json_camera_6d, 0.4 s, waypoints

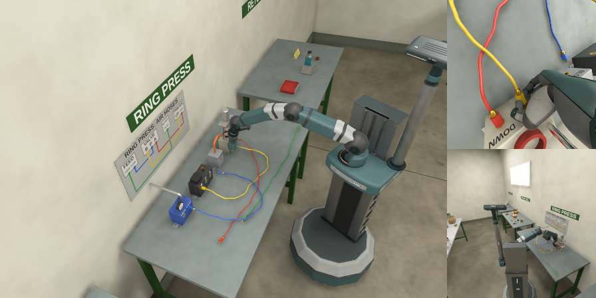R 54 -28 2077, -5 5 100, -20 98 -6, 2, tips 20 35 105, 18 59 107, 6 45 62. Base. Camera 1473, -7 -72 -70
{"arm": {"position": [0.054, -0.028, 2.077], "rotation": [0.979, 0.202, 0.038, -0.199, 0.978, -0.062], "gripper": 0.002, "thumb": [0.020, 0.035, 0.105], "index": [0.018, 0.059, 0.107], "middle": [0.006, 0.045, 0.062]}, "base": [0.000, 0.000, 0.000]}

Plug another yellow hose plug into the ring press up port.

{"arm": {"position": [0.048, -0.032, 2.078], "rotation": [0.978, 0.205, 0.039, -0.203, 0.978, -0.057], "gripper": 0.000, "thumb": [0.021, 0.057, 0.091], "index": [0.024, 0.035, 0.089], "middle": [0.006, 0.045, 0.062]}, "base": [0.000, 0.000, 0.000]}
